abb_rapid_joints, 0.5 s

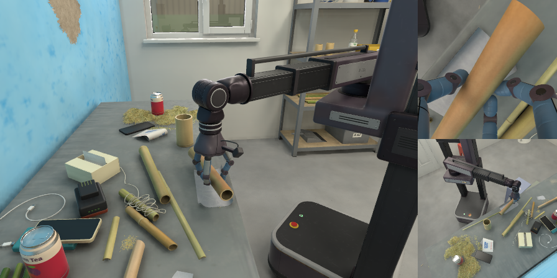R joints -74 148 148 0 -90 14, 249 708 866, 0 0 -100, 50 86 0, 28, tips 0 -35 147, 11 11 142, -11 11 142. Torso joints 633. Camera -164 1210 1295, 58 -70 -42, -77 -64 0
MoveAbsJ [-74.3,147.5,147.5,0.1,-90.0,14.4], vmax, fine, tool0;
g_MoveTo 28.4;
Set_thumb [0.0,-35.0,146.8];
Set_index [10.7,11.4,141.6];
Set_middle [-11.3,11.4,141.9];
Set_torso [632.5];

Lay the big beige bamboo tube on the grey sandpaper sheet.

MoveAbsJ [-74.3,147.6,147.6,0.0,-90.0,14.4], vmax, fine, tool0;
g_MoveTo 13.4;
Set_thumb [0.0,-4.0,132.8];
Set_index [17.6,-6.5,139.6];
Set_middle [-15.7,-7.1,138.5];
Set_torso [591.2];
